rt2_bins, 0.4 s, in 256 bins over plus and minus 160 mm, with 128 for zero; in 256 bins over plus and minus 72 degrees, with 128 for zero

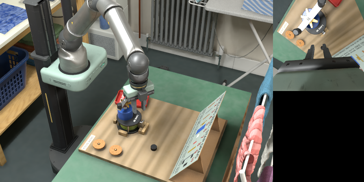R 545 -296 179, 1 0 -100, 62 78 1, 29. Camera 992 -1269 1190, -32 69 -65, 91 42 -1

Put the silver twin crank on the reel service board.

0 73 154 146 128 128 60 189
